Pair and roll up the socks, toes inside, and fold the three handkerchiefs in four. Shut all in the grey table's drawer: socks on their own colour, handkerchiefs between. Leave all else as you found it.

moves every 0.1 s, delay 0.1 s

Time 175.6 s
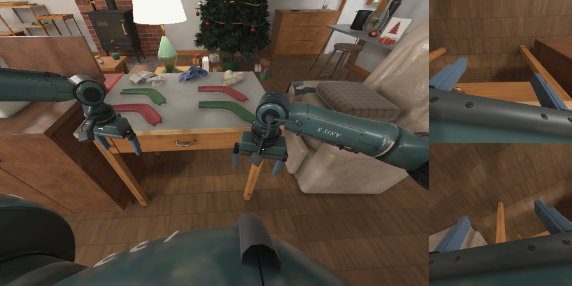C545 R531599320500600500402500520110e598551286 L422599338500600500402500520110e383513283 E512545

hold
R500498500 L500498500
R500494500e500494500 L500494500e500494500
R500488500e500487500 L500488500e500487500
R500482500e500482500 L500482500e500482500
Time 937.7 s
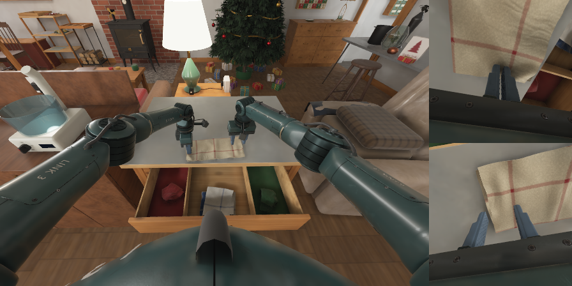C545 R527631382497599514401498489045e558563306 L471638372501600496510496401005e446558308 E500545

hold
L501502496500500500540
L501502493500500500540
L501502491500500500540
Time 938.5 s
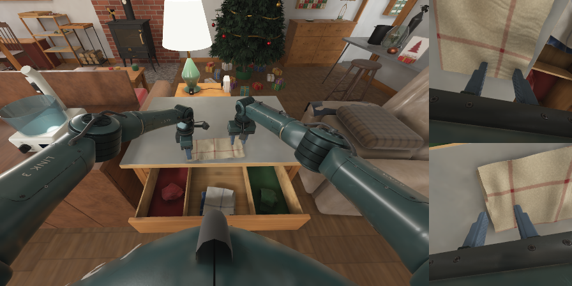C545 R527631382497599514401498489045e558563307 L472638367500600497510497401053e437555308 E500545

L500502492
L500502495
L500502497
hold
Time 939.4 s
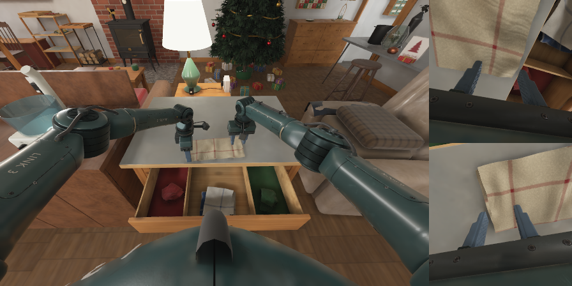C545 R527631382497599514401498489045e558563306 L472635364500600496510496401062e434552308 E500545

L498479495
L496478492501500500500e482480499
L493477486503500500500e474476497
L490475480504500500500e468474494
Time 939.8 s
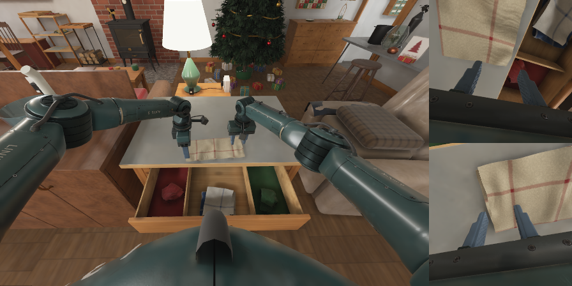C545 R527631382497599514401498489045e558563306 L471625361500600498510498401062e428545308 E500545

L487473476504500500500
L485472473505500501500
L484473471506500501500
L484473470506500501500
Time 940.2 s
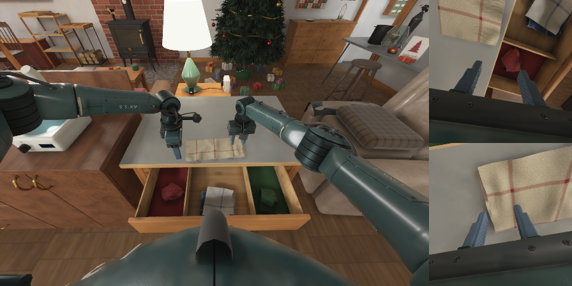C545 R527631382497599514401498489045e559563306 L465613350500600506510506401062e412533304 E500545

L484474470506500501500
L484476471506500501500
L485479473505500501500
L486481476504500500500
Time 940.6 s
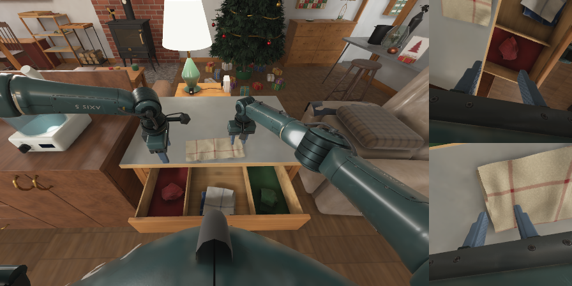C545 R527631382497599514401498489045e559563306 L457601336498599517510517402062e396523292 E500545

L489485481503500500500
L492488486503500501500e490490488
L496493493e496493494
L499498498
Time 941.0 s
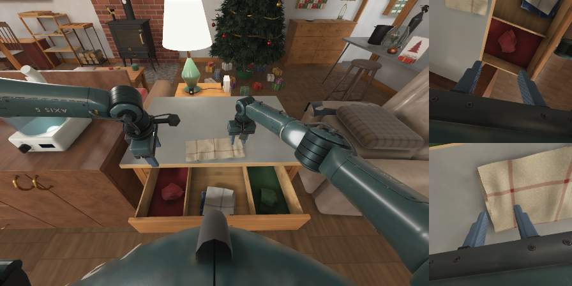C545 R527631382497599514401498489045e559563306 L454596330498598521510521403062e391521287 E500545

hold
hold
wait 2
R501500500 B500502500
R503500500 B500503500
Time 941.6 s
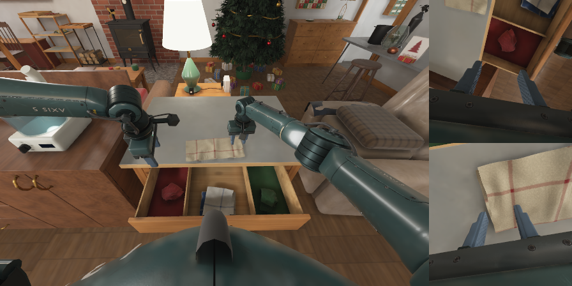C545 R527631382497599514401498489045e559563306 L453596330498598521510521403062e390520287 E500545

R504500500 B500504500
R505500500 B500505500
R506500500 B500506500
R507500500 B500507500
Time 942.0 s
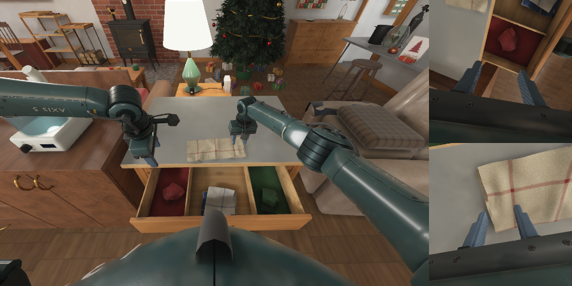C545 R529631382497599514401498489045e560563306 L453596330498598521510521403062e390520287 E500545

R509501500 B500508500
R510501500 B500509501
R510500500 B500509501
R511499500 B500510500
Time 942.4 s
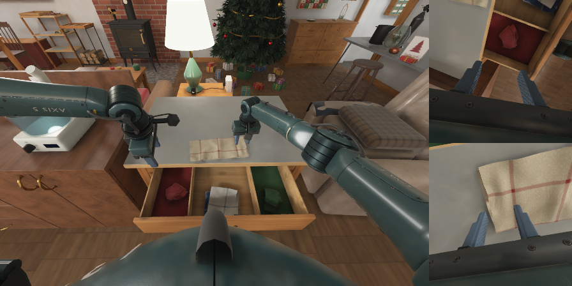C545 R533631382497599514401498489045e563563306 L453596330498598521510521403062e390520287 E500545

R512500500 B500512500
R512500500e509497500 B500513500
R513500500 B500513500
R514500500 B500513500
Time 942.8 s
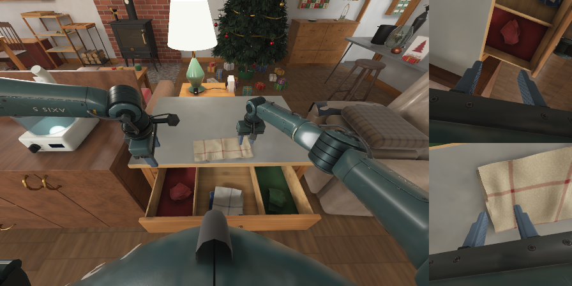C545 R538631382497599514401498489045e567563306 L453596330498598521510521403062e390520287 E500545

R516501500 B500514501
R515500500 B500515501
R516500500 B500516501
R517500500499501500500 B500516500
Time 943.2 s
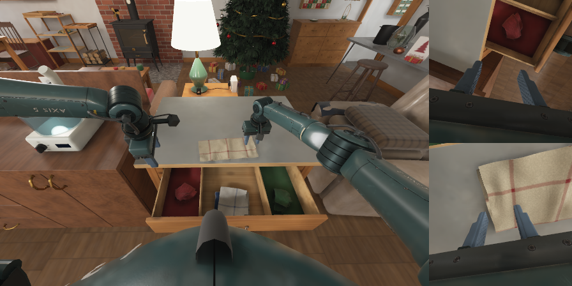C545 R544631382497599514401498489045e572563305 L453596330498598521510521403062e390520287 E500545

R517500500 B500516500
R517500500 B500517500
R517500499 B500517501
R517500499 B500517501
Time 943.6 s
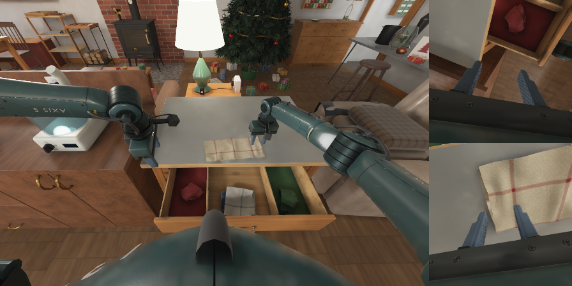C545 R552631382497599513401498490045e575563304 L453596330498598521510521403062e390520287 E500545

R518500500 B500517500
R518500500 B500517500
R518500500 B500517500
R517500500 B500517501
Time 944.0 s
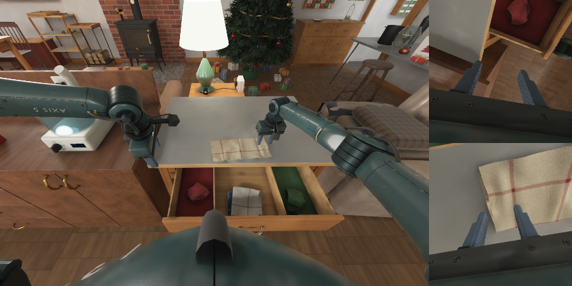C545 R559631382497599513401498490045e580563303 L453596330498598521510521403062e390520287 E500545

R518500500 B500517501
R517501500 B500516501
R517501500 B500516500
R517500499 B499516500
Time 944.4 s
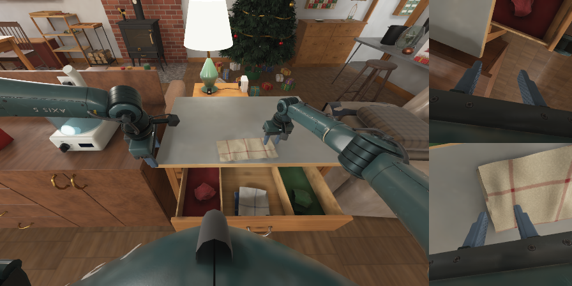C545 R568631382497599513401498490045e582563302 L453596330498598521510521403062e389520287 E500545

R516499499 B499515500
R515499500 B500514501
R515500500 B500514501
R514501500 B500514500
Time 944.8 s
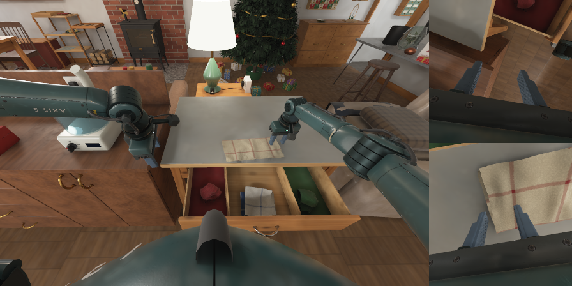C545 R575631382497599514401498490045e585563301 L453596330498598521510521403062e389520287 E500545

R513500500 B500513500
R512500500 B500512500
R511500500 B500511500
R510500500 B500510500
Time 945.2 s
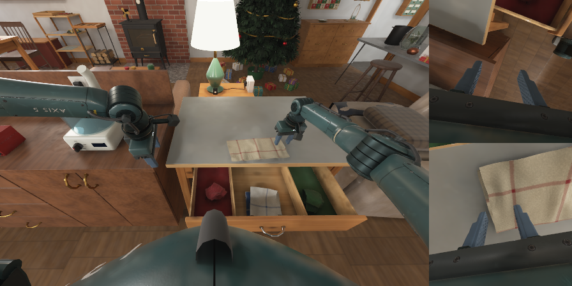C545 R580631382497599514401498490045e586563301 L453596330498598521510521403062e390520287 E500545

R510500500 B500509501
R509500500 B500509501
R508500500 B500508500
R507500500 B500506500
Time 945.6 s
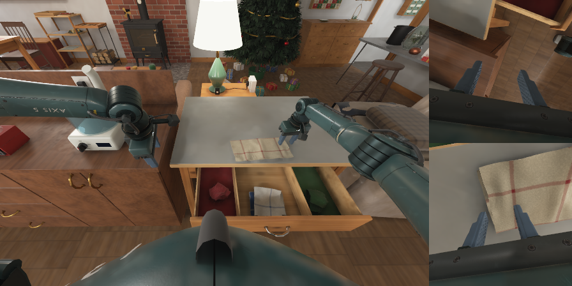C545 R584631382497599514401498490045e587562300 L453596330498598521510521403062e390520287 E500545

R506500500 B500505500
R505500500 B500504500
R503500500 B500504500
R502500500
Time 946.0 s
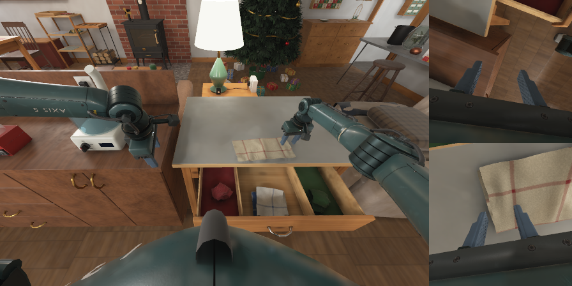C545 R587631382497599514401498490045e587562300 L453596330498598521510521403062e390520287 E500545

hold
R501500500500501501500
hold
R500500500500500500500
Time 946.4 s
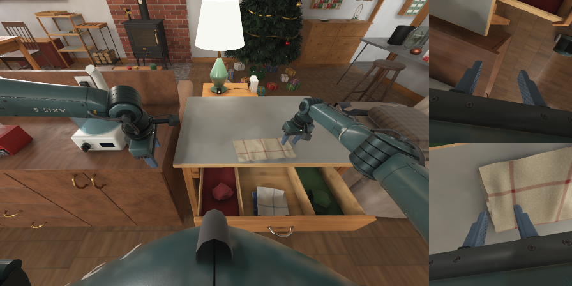C545 R587631382497599514400498491045e587562300 L453596330498598521510521403062e390520287 E500545

hold
hold
R499504499
R498507498500501500500
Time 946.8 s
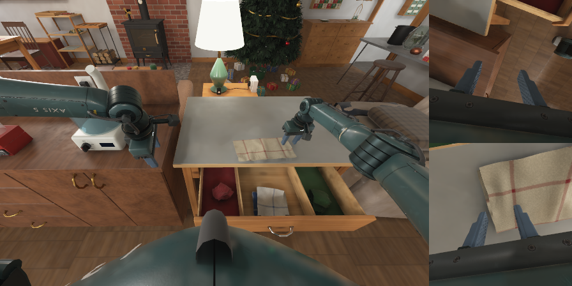C545 R587631382497599514400498491045e587562300 L453596330498598521510521403062e390520287 E500545

R497508497
R498507497500501500500
R499504498
hold
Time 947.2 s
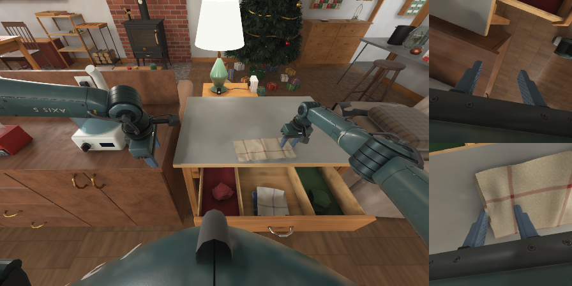C545 R586634381497599514400498492045e588564300 L453596330498598521510521403062e390520287 E500545

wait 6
R499501499
R498502499
R499504500
R499505500
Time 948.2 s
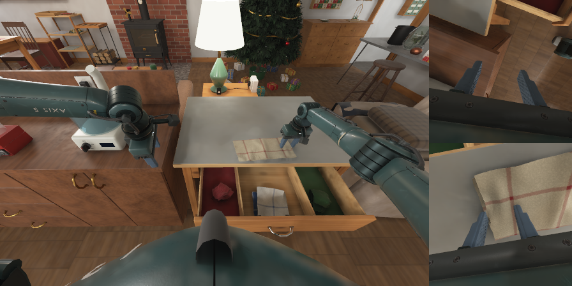C545 R586635380497599514400498492045e588564299 L453596330498598521510521403062e390520287 E500545

R499505500
R500504500
hold
R500501500
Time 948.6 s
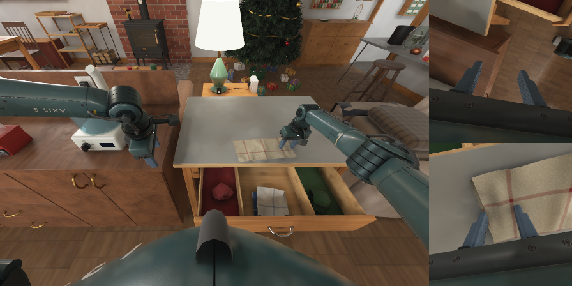C545 R586637380497599514400498492045e587565300 L453596330498598521510521403062e390520287 E500545

hold
hold
R500502500
hold
R500503500
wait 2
R499503500500500500495
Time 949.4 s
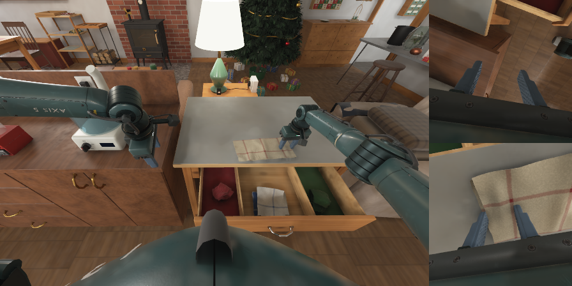C545 R586637380497599514400498492045e586565300 L453596330498598521510521403062e390520287 E500545

hold
R498503500500500501495
hold
R497503500500500501495
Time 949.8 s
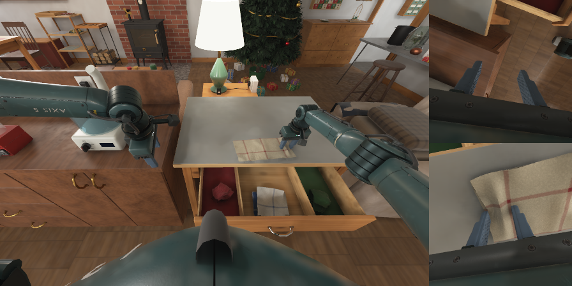C545 R586637381497599514400498492037e586565300 L453596330498598521510521403062e390520287 E500545

R497503499
R497503499500500500495
R498503499
R497503499499500501495
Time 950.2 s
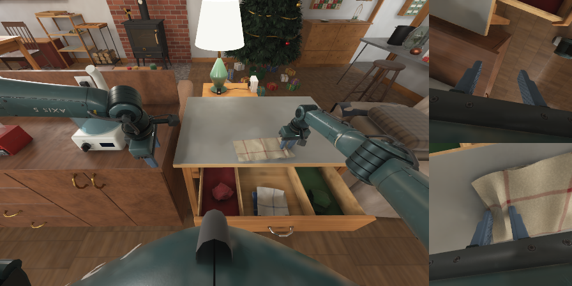C545 R585637381497599514400498493027e587565300 L453596330498598521510521403062e390520287 E500545

hold
R497503500500500500495
R497503500
R497503499500500501495
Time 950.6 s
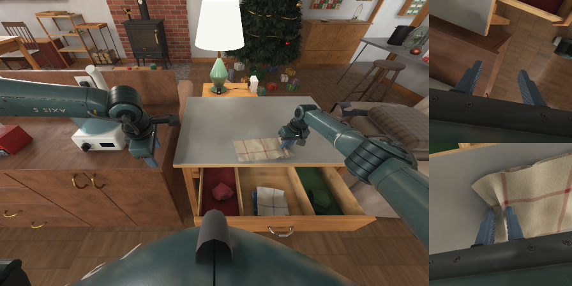C545 R584637381497599514400498493018e586565300 L453596330498598521510521403062e390520287 E500545

hold
R498503500500500500496
R497503500
R497503499500499500497
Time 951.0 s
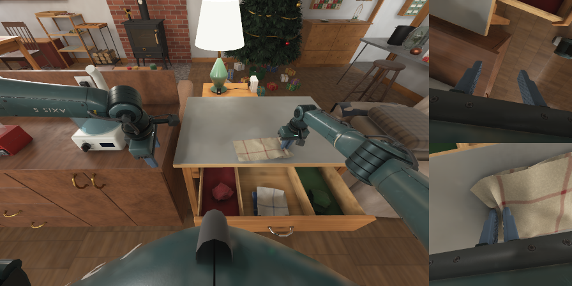C545 R584637381497599514400498493009e586565300 L453596330498598521510521403062e390520287 E500545

R498503499
R499503499499500501497
hold
R499503500500500500500
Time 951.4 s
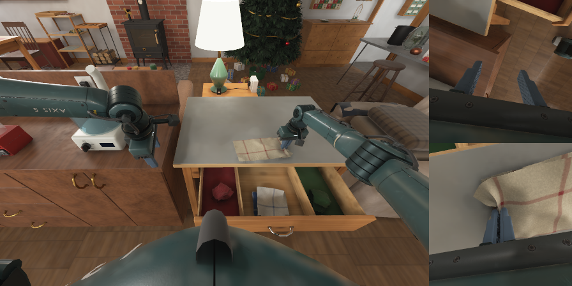C545 R583637380497599514400498492002e586565300 L453596330498598521510521403062e390520287 E500545

hold
hold
R500503499500500500505
R500502499500500500490
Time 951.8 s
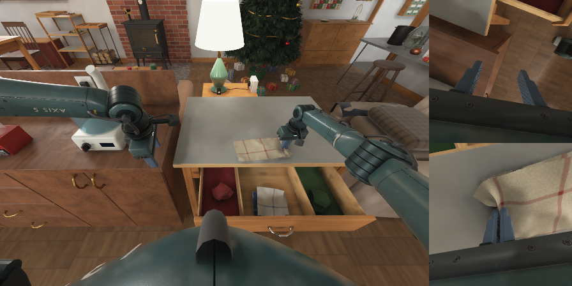C545 R583637381497599514400498492002e586566300 L453596330498598521510521403062e390520287 E500545

hold
R500500500
R499496500
R498491500
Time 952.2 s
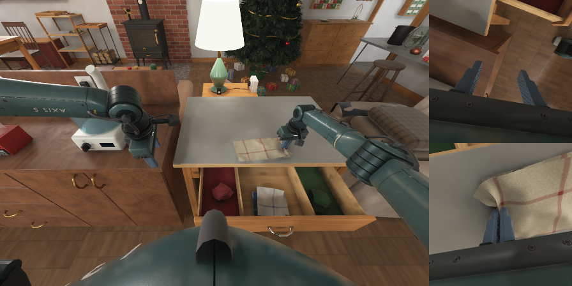C545 R583637380497599514400498492002e587566299 L453596330498598521510521403062e390520287 E500545

R497485500
R496483499
R496484499
R498488499
